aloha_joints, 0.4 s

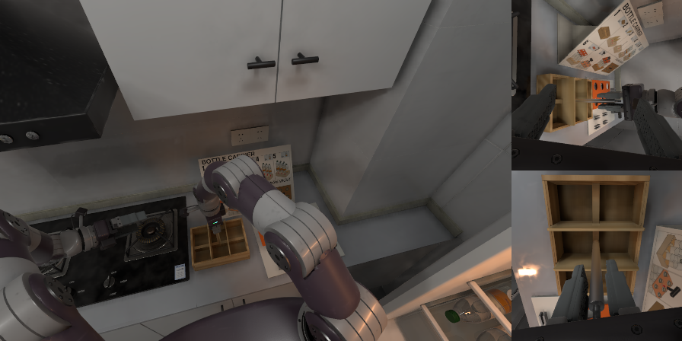R joints -25 49 29 67 -1 34 107, 485 9 968, 1 -1 -100, 99 15 1, 24. L joints 34 46 30 80 -107 -70 -89, 502 250 1081, 42 -80 -43, -20 -54 82, 94. Torso joints 871. Base. Head -16 47. Camera 21 -19 1747, 66 -19 -73, -27 -96 0
[0.601, 0.803, 0.517, 1.393, -1.871, -1.217, -1.560, 1.00, -0.439, 0.862, 0.507, 1.169, -0.015, 0.596, 1.869, 0.26, 0.871, 0.000, 0.000, 0.000, -0.271, 0.814]

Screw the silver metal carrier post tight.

[0.601, 0.803, 0.517, 1.393, -1.871, -1.217, -1.560, 1.00, -0.436, 0.864, 0.504, 1.170, -0.004, 0.600, 0.956, 0.26, 0.871, 0.000, 0.000, 0.000, -0.271, 0.814]
